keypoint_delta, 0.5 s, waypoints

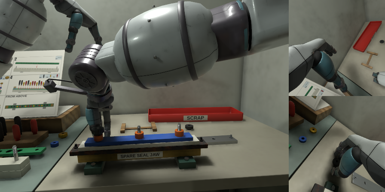R -143 222 502, 0 100 0, -5 0 100, 46, tips 21 24 153, 34 90 154, 9 90 154. L -216 -71 660, 0 100 0, -53 0 -85, 119, tips 21 13 152, 30 -130 154, 6 -130 154. Base. Camera 242, -1 17 98, 100 3 0

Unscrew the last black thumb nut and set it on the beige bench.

R505406486492500507507500496t500503500i500497501m500498500 L500500500 B500500500
